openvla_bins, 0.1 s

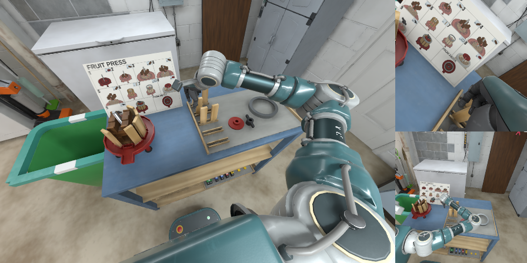R -26 -126 573, 0 58 82, -50 -71 50, 20, tips 15 23 124, 15 71 125, 7 44 74, -10 40 66, -21 39 60. Base. Head -18 55. Camera 592, 0 -57 -82

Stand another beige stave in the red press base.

148 123 135 128 134 135 52 128 128 128 128 128 128 128 128 128 128 128 128 128 128 128 128 128 128 128 128
